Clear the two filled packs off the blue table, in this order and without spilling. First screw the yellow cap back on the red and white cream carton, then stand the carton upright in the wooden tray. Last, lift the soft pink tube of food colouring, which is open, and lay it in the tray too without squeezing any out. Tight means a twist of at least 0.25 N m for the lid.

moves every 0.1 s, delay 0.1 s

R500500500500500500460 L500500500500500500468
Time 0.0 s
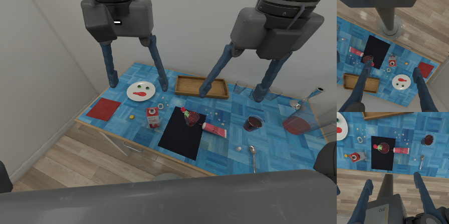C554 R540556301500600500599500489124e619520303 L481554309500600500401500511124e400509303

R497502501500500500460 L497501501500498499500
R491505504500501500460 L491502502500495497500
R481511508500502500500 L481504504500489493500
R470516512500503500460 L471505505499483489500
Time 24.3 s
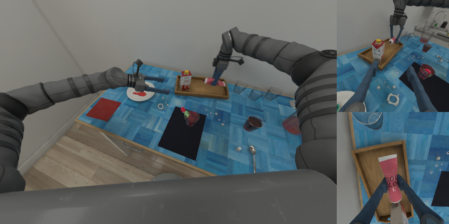C554 R575628398500600499485499401019e603552321 L497607371587541527530500405089e379566299

R501529507
R500522503
R500514501
R500509500
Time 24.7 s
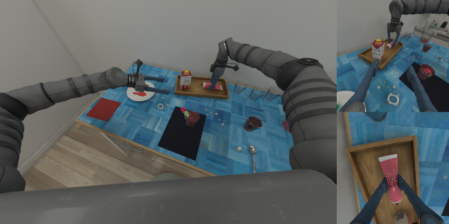C554 R575637400500600499486499401019e600556322 L497607371587541527530500405089e379566299

hold
hold
hold
R500500499500499500525
hold
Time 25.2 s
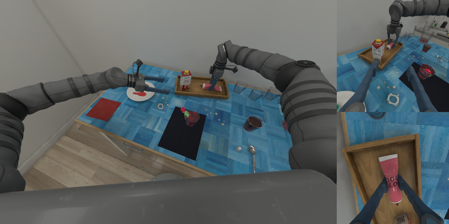C554 R575639400500600500486500401019e600557322 L497607371587541527530500405089e379566299

R500500500
hold
hold
hold
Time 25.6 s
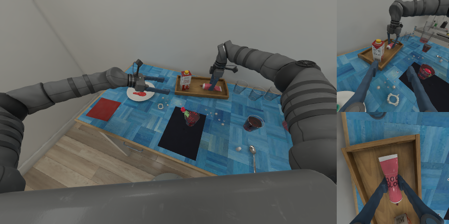C554 R575639400500600500487500401019e600557322 L497607371587541527530500405089e379566299

hold
hold
hold
hold
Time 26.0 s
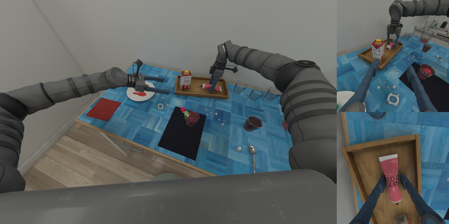C554 R575639400500600500487500401044e600557322 L497607371587541527530500405089e379566299

hold
R500497500
R500492499
R500484498
R500477496
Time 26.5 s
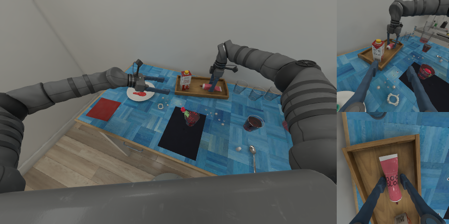C554 R575638400500600500487500401044e601556322 L497607371587541527530500405089e379566299

R500469491
R499463484
R498458476
R497457471
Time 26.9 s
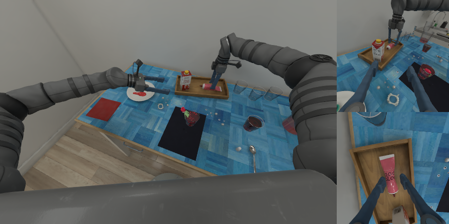C554 R575629398500600500487500401044e605551320 L497607371587541527530500405089e379567299

R497461469
R497467470
R498476476
R499484482
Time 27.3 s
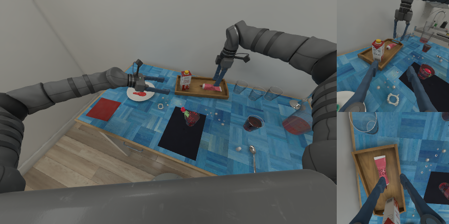C554 R574615388500600501487501401044e614543314 L497607371587541527530500405089e379567299

R499491490
hold
hold
hold
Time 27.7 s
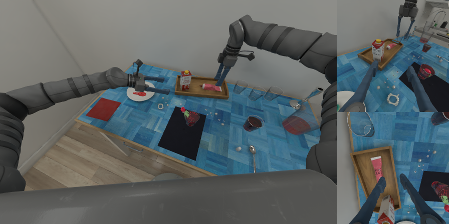C554 R574610383500600500487500401044e617540311 L497607371587541527530500405089e379567299

hold
hold
hold
hold
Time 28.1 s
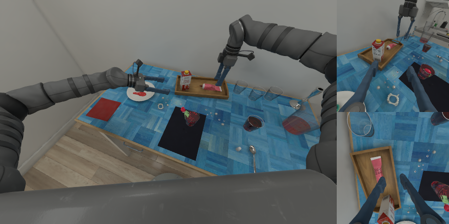C554 R574610383500600500487500401044e617540311 L497607371587541527530500405089e379566299

hold
hold
hold
hold
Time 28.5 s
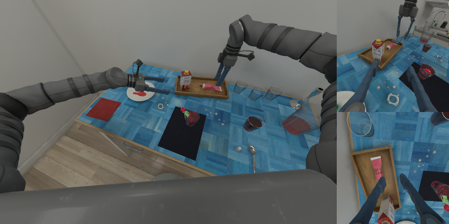C554 R574610383500600500487500401044e617540311 L497607371587541527530500405089e379566299

done
